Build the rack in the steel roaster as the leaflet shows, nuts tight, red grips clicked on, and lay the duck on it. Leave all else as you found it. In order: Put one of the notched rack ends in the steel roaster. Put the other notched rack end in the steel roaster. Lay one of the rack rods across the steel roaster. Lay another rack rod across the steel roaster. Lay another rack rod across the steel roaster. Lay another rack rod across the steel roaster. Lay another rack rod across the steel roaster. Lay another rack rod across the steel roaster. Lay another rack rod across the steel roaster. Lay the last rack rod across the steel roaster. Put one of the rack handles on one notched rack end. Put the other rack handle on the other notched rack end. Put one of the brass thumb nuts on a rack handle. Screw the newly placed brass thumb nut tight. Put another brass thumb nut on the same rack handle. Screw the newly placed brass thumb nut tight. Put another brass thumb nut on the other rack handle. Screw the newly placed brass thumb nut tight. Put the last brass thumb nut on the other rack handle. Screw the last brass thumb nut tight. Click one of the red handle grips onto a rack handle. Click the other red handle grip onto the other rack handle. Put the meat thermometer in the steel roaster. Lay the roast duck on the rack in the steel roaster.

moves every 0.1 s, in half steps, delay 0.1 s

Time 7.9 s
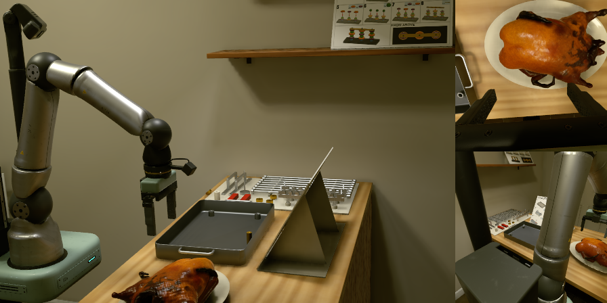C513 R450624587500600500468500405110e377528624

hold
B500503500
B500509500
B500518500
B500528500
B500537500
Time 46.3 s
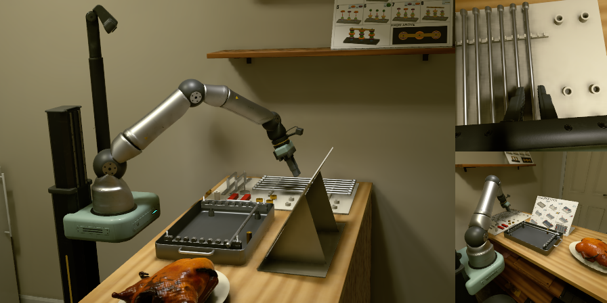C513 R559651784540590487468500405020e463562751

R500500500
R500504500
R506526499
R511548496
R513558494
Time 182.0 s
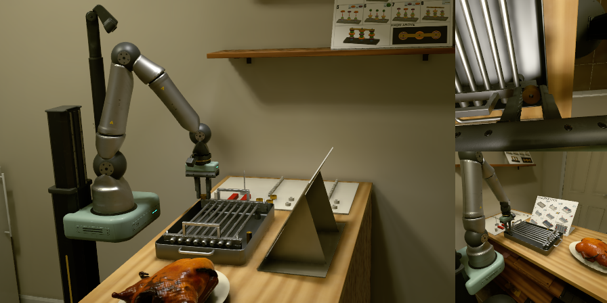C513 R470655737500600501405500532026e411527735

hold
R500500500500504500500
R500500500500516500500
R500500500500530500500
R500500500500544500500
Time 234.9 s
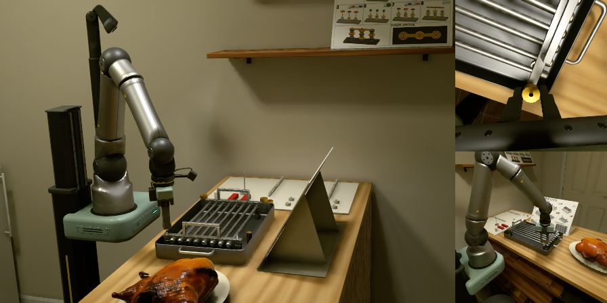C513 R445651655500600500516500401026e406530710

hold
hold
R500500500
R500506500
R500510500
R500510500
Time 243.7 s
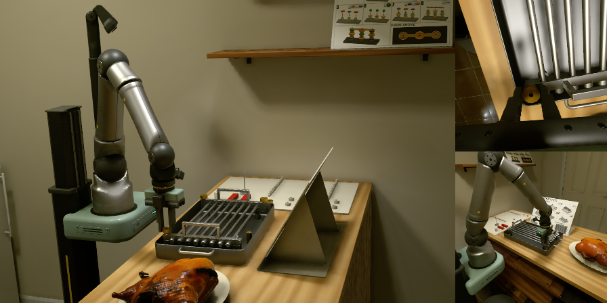C513 R445654655500600500592500461026e405531706

R500502500500606500500
R500502500500606500500
R500502500500606500500
R500502500500606500500
R500502500500606500500
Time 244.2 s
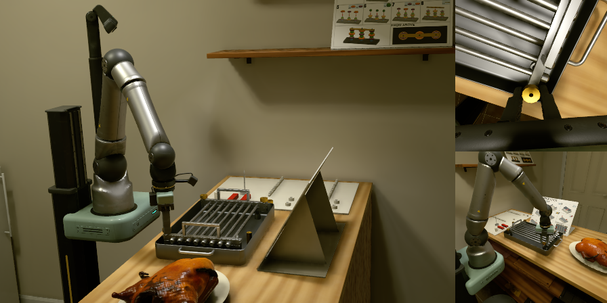C513 R445654655500600500505500400026e409531708

R500502500500606500500
R500502500500606500500
R500502502500606500500
R500502502500606500500
R500502500500606500500
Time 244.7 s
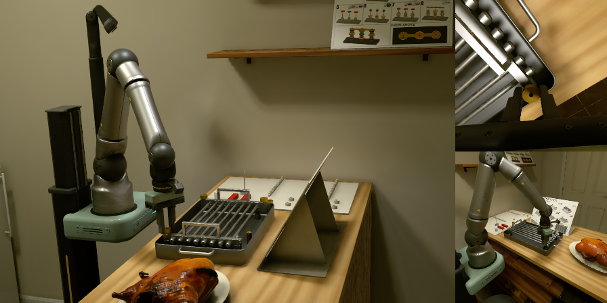C513 R445654655500600500417500444026e412531710

R500502500500606500500
R500502500500606500500
R500502502500606500500
R500502502500604500500
R500502500500604500500
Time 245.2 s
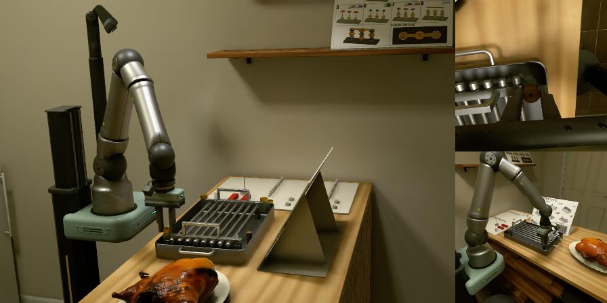C513 R445654655500600500409500541026e416532713

R500502500500606500500
R500502500500606500500
R500502500500606500500
R500502500500606500500e513502508
R500502500500606500500
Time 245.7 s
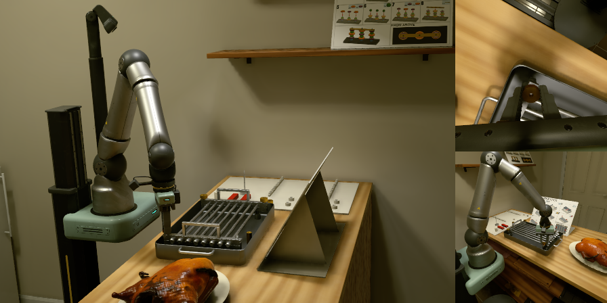C513 R445654655500600500487500599026e420533716

R500502500500604500500
R500502500500588500500
R500502500500568500500
R500502500500540500500
R500502500500514500500
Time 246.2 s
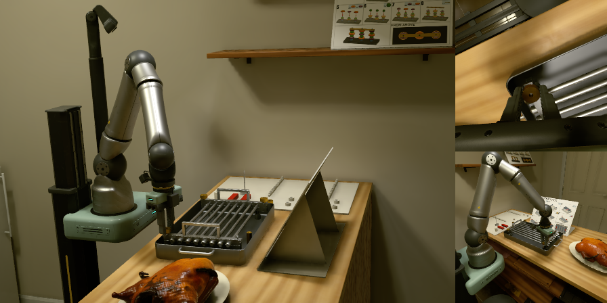C513 R445654655500600500563500578026e425534718

hold
hold
R500502500500500500510
R500502500500500500509
hold
hold
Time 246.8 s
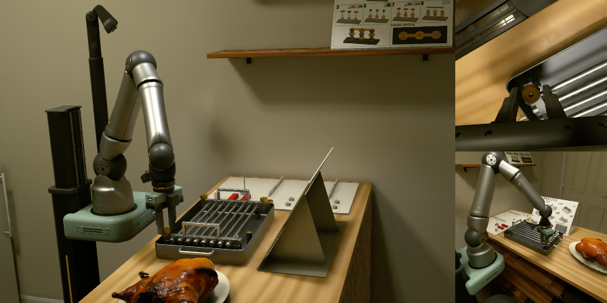C513 R445654655500600500566500576035e425534719

R500498500500490500500
R500498500500466500500
R500500500500442500500
R500500500500418500500
R500500500500400500500
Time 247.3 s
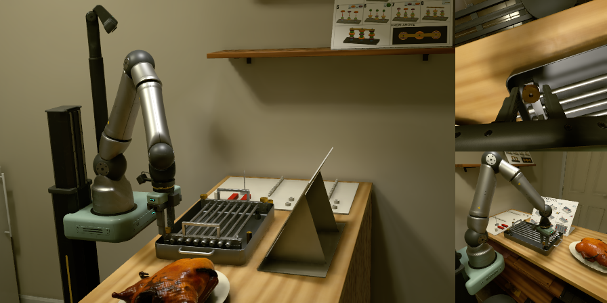C513 R444654655500600500551500586035e424533718

R500500500500394500500
R500500500500396500500
R500500500500396500500
R500500500500394500500
R500500500500394500500
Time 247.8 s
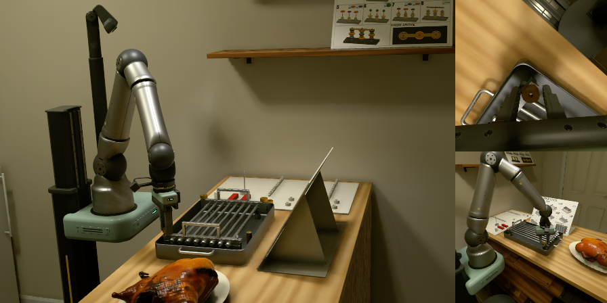C513 R444654655500600500450500586035e418532714

R500500500500396500500
R500500500500396500500
R500500500500394500500
R500500500500394500500
R500500500500396502500
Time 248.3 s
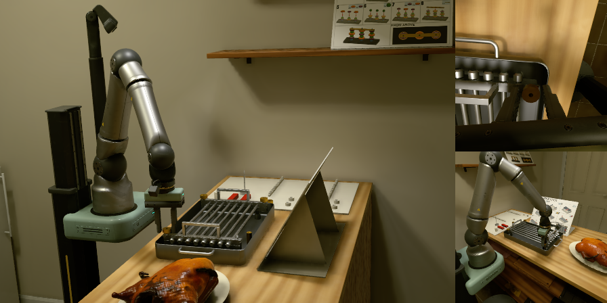C513 R445654655500600500401500513035e414532712

R500500500500396502500
R500500500500394500500
R500500500500394500500
R500500500500394500500
R500500500500394500500
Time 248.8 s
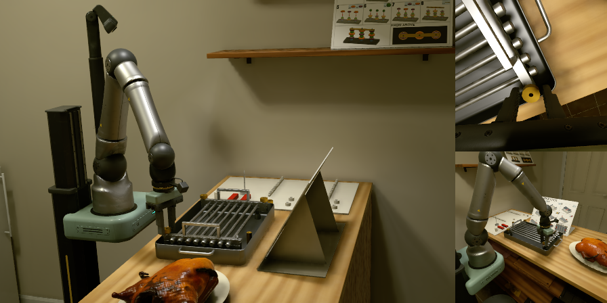C513 R444654655500600500445500416035e411531709

R500500500500396500500
R500500500500396500500
R500500500500396500500
R500500500500394500500
R500500500500394500500
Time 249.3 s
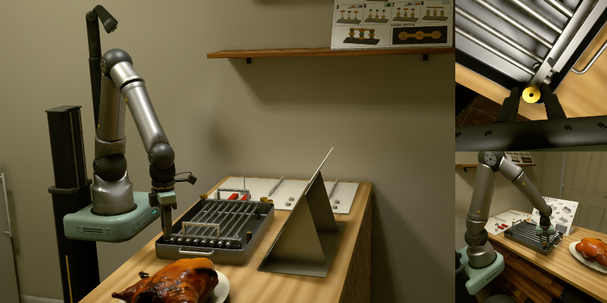C513 R445654655500600500542500409035e407531707

R500500500500394500500
R500500500500396500500
R500500500500396500500
R500500500498402500500
R500500500500420500500
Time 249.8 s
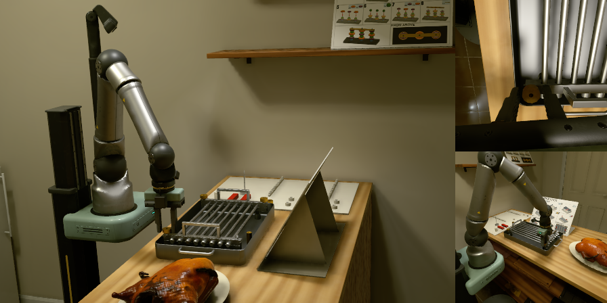C513 R445654655500600500598500478035e404531705

R500500500500446500500
R500500500500474500500
hold
hold
R500502500500502500465
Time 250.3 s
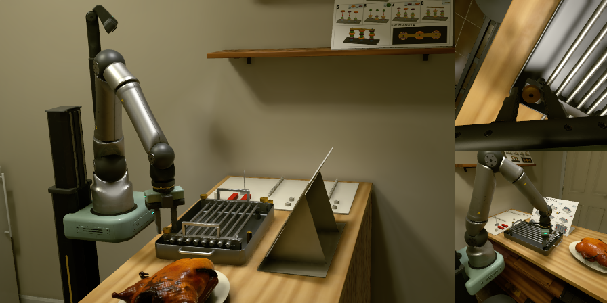C513 R445654655500600500595500532035e403532704

hold
R500502500500500500500
hold
R500502500500508500500
R500502500500532500500
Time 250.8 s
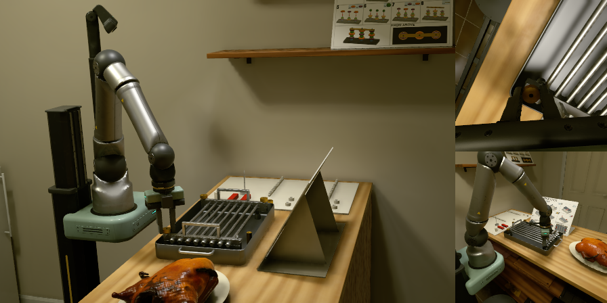C513 R445654655500600500595500531026e403532704

R500502500500560500500
R500502500500584500500
R500502500500600500500
R500502500500606500500
R500502500500606500500
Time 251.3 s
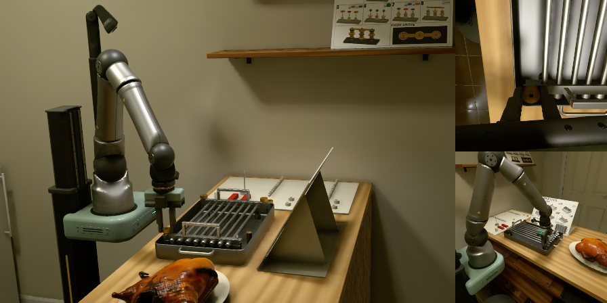C513 R445654655500600500595500470026e405531705

R498502500500606500500
R498502500500606500500
R498502500500606500500
R498502500500606500500
R498502500500606500500
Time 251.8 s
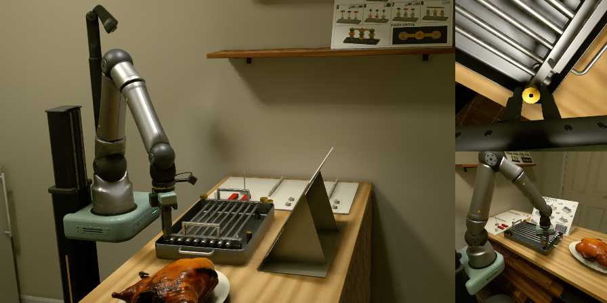C513 R445654655500600500524500403026e408531708

R498500500500606500500
R498500502500606500500
R498500502500606500500
R498500502500604500500
R498500502500606500500
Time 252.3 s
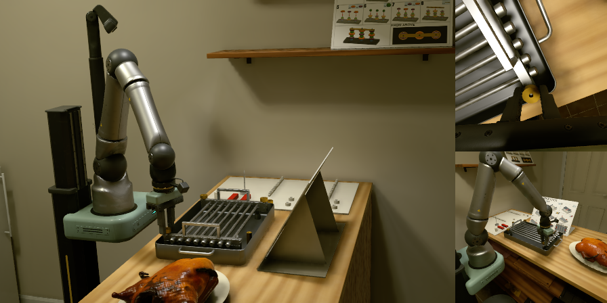C513 R445654655500600500430500428026e412531710

R500500502500606500500
R500500502500606500500
R500500502500606500500
R500500502500604498500
R500500502502606498500
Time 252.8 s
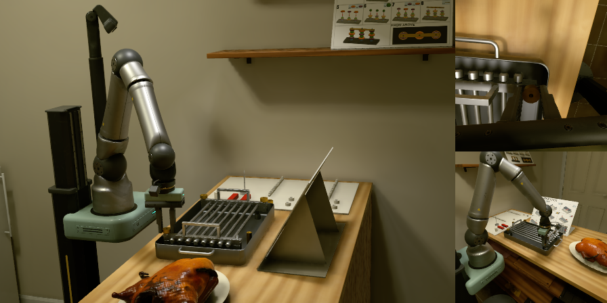C513 R445654655500600500402500522026e416532712

R500500500502606498500
R500500500500604500500
R500500500500606500500
R500500500500606500500
R500500500500606500500
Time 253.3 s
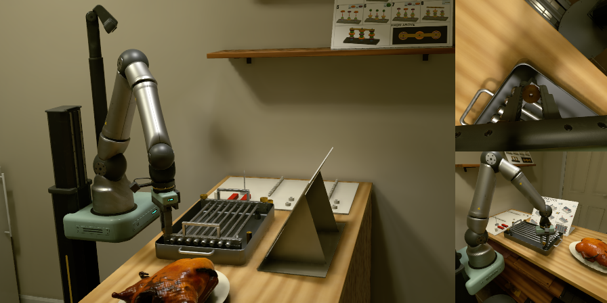C513 R444654655500600500458500591026e420533715

R500500500500606500500e515504508
R500500500500598500500
R500500500500578500500
R500500500500554500500
R500500500500526500500
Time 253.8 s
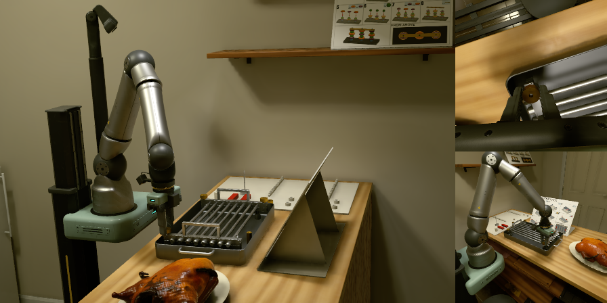C513 R444654655500600500556500583026e425534718

hold
hold
R500500500500500500510
R500500500500500500509
hold
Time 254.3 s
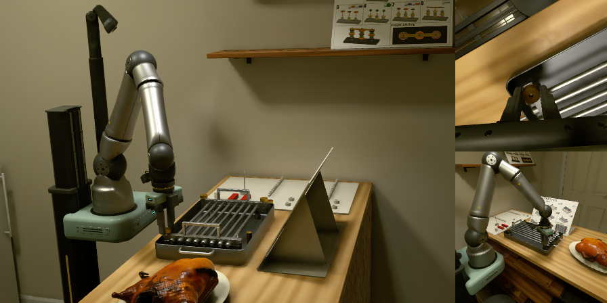C513 R445654655500600500565500576031e426534719

hold
R500500500500490500500
R500500500500468500500
R500500500500442500500
R500500500500416500500
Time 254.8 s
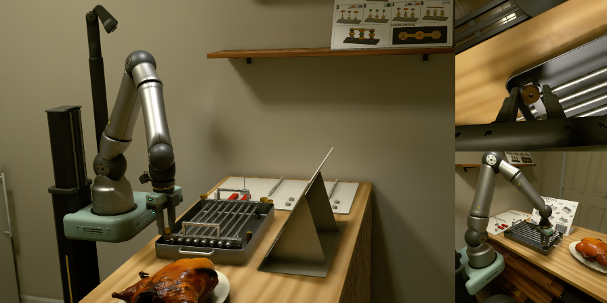C513 R445655655500600500560500580035e425534718

R500500500500400500500
R500500500500396500500
R500500500500396500500
R500500500500394500500
R500498500500394500500
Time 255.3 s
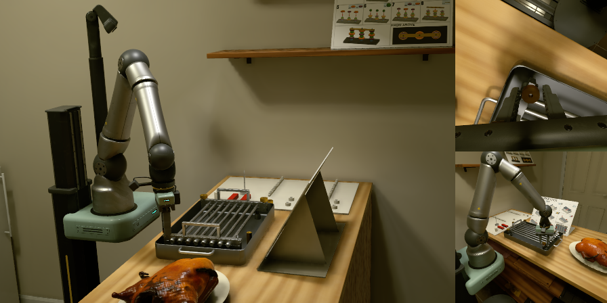C513 R444655655500600500468500595035e420532715

R500500500500396500500
R500500500500396500500
R500500500500394500500
R500500500500394500500
R500500500500396500500
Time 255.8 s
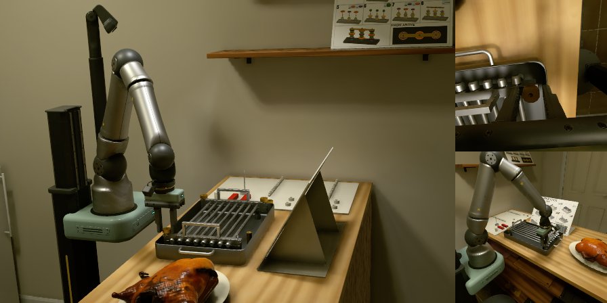C513 R445654655500600500403500523035e415532712

R500500500500396500500
R500500500500394500500
R500500500500394500500
R500500500500396500500
R500500500498394500500
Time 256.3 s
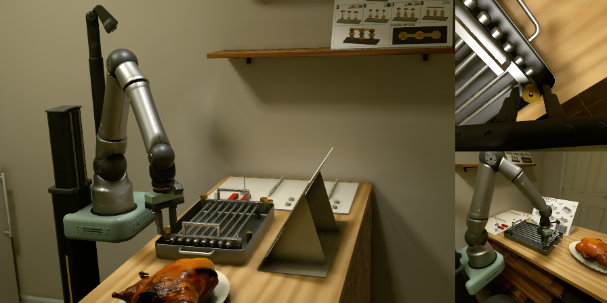C513 R445655655500600500430500429035e411531709

R500500500498394500500
R500500500500396502500
R500500500500396502500
R500500500500396500500
R498500500500394500500
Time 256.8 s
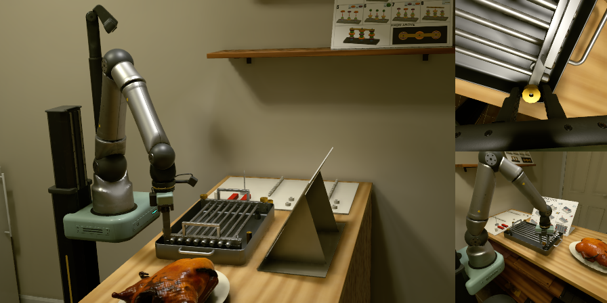C513 R445654655500600500513500401035e408531708

R500500498500394500500
R500500500500394500500
R500500500500394500500
R500500500500396500500
R500500500500404500500
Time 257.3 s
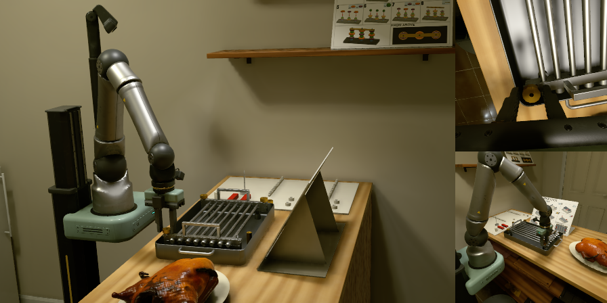C513 R445654655500600500595500469035e405531705

R500500500500420500500
R500500500500444500500
R500500500500474500500
R500500500
hold
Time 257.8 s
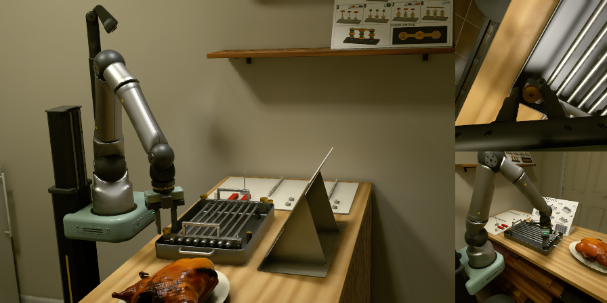C513 R444654655500600500595500531035e403532704

R500500500500500500465
R500502500
hold
hold
R500502500500510500500
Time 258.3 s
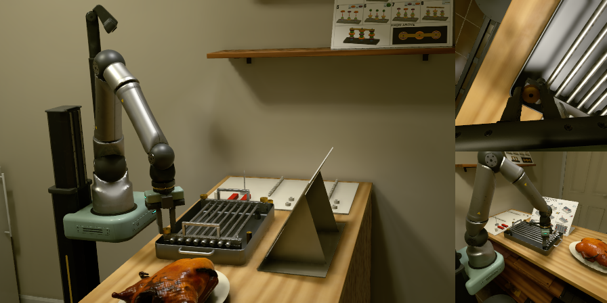C513 R445654655500600500595500532026e403532703

R500502500500534500500
R500502500500560500500
R500502500500584500500
R500502500500600500500
R500502500500606500500
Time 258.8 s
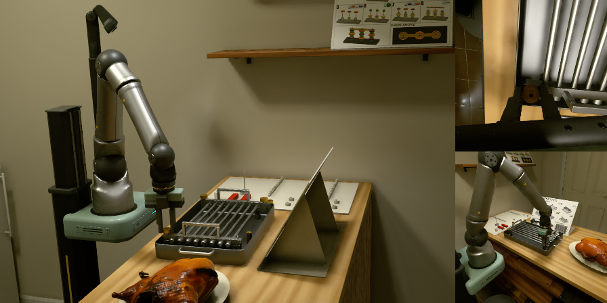C513 R445654655500600500599500490026e404532705

R500502500500606498500
R500502500500606498500
R500502500500606500500
R498502500500606500500
R498502500500606500500
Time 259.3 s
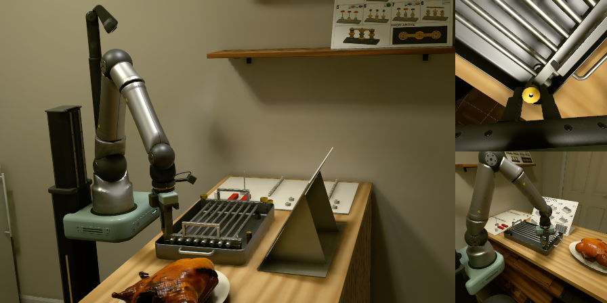C513 R445655655500600500534500406026e408531707

R498502500500606500500
R498502500500606500500
R498502500500606500500
R498502502500606500500
R500502502500606500500
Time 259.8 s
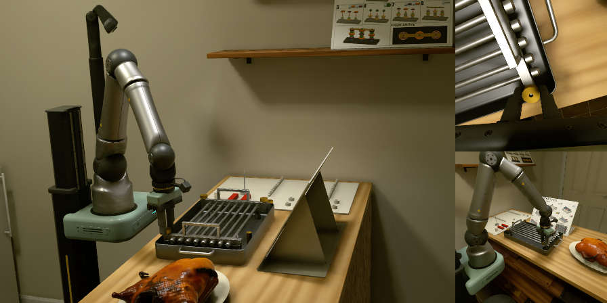C513 R445655655500600500438500422026e411531709

R500502502500606500500
R500500502500606500500
R500500502500604500500
R500500500502604500500
R500500500502606498500
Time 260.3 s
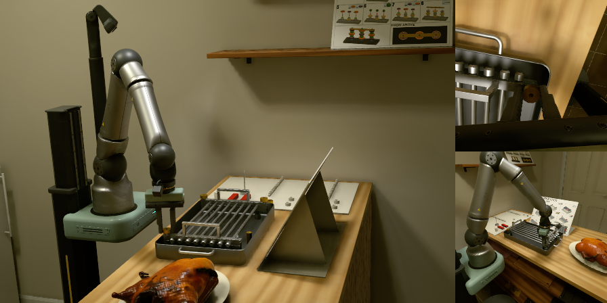C513 R445655655499600500401499511026e415532712

R500500500500606500500
R500500502500606500500
R500500500500606500500
R500500500500606500500
R500500500500604500500
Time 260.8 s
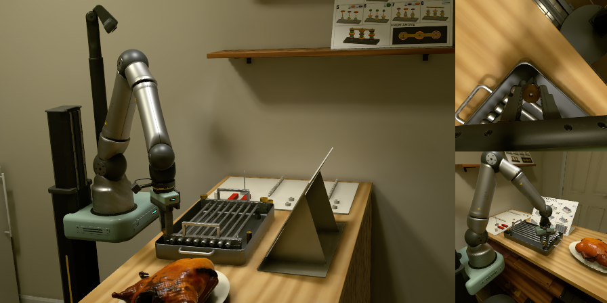C513 R445655655500600500458500591026e419533714

R500500500500604500500e513502508
R500500500500606500500
R500500500500598500500
R500500500500578500500
R500500500500554500500
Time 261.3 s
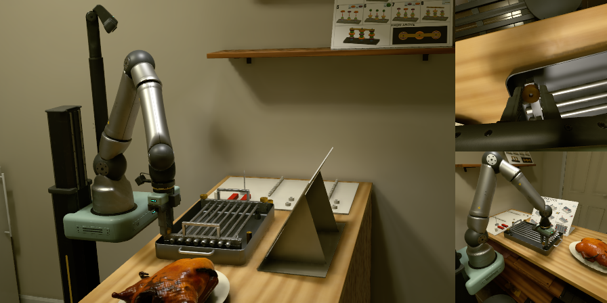C513 R445655655500600500550500586026e424534717

R500500500500526500500
hold
hold
R500500500500500500510
R500500500500500500509
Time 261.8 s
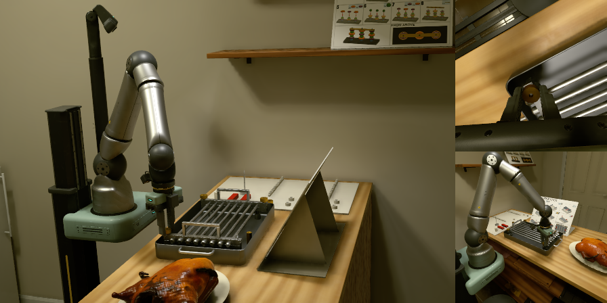C513 R445655655500600500565500576026e426534718

hold
hold
R500500500500490500500
R500500500500468500500
R500500500500442500500
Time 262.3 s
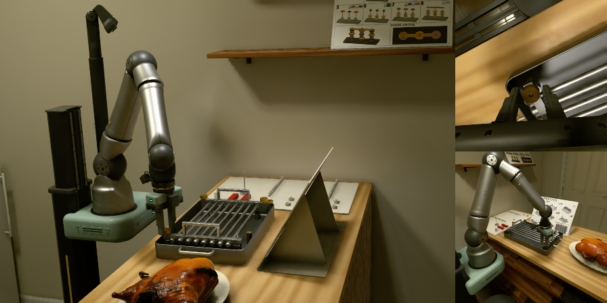C513 R445655655500600500560500580035e426534718

R500500500500416500500
R500500500500400500500
R500500500500396500500
R500500500500396500500
R500500500500394500500
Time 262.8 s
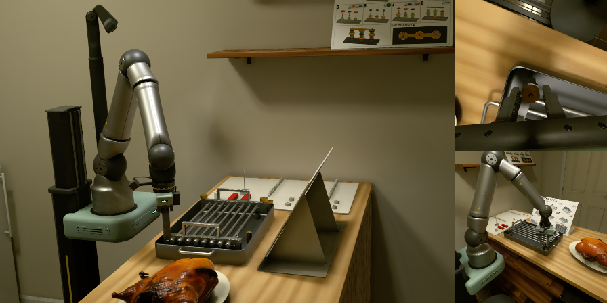C513 R445655655500600500478500598035e421533715

R500500500500394500500
R500500500500396500500
R500500500500396500500
R500500500500394500500
R500500500500394500500
